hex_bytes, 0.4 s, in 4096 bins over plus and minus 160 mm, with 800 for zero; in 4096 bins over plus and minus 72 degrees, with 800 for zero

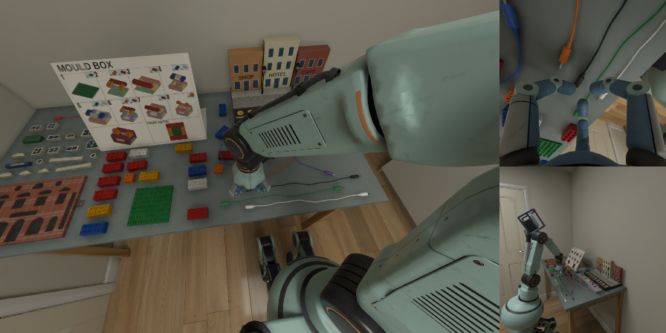R -3 511 215, 1 100 0, 13 0 -99, 24, tips 0 -20 132, 17 10 132, -17 10 133. Base. Camera 553, 0 87 50, 100 0 0

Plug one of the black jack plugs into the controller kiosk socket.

81A7FE97E8017F27FFD48800800800800800800800800800800800800
